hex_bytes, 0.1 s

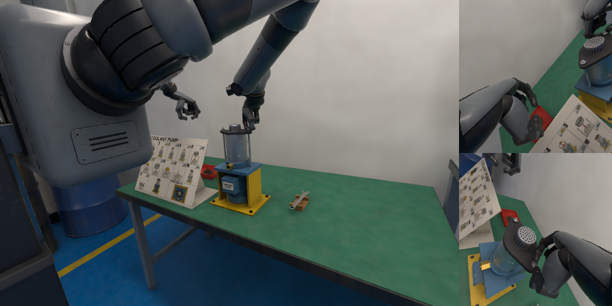R 67 147 809, 1 100 -1, -6 1 100, 0, tips 16 34 107, 25 57 109, 6 44 67, -13 41 59. L -192 105 973, 0 100 1, -80 1 -60, 6, tips 18 -31 108, 25 -62 109, 6 -43 74, -13 -40 67. Base. Camera 456, -2 27 96, 100 8 0

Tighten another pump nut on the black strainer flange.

7FD7FA7FF8037FAA19FFF800800800800800800800800800800800800800800800800800800F12800800800800800800800800800800800800800800800
